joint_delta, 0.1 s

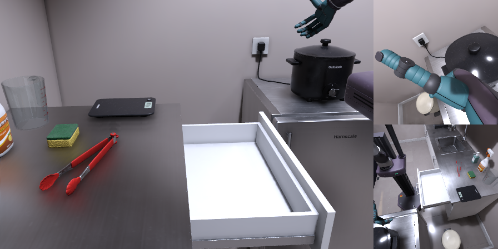R joints -2 27 -3 101 67 27 1, 630 121 257, 15 81 -56, 80 -44 -41, 26, tips 123 19 42, 21 56 126, 4 65 126, -12 73 122, -28 89 109. Torso joints 808. Camera -636 604 414, 92 -4 -40, -5 -100 -1

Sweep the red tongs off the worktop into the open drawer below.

R495494495499489504514500t500500500i500500500m500500500r500500500l500500500 T481
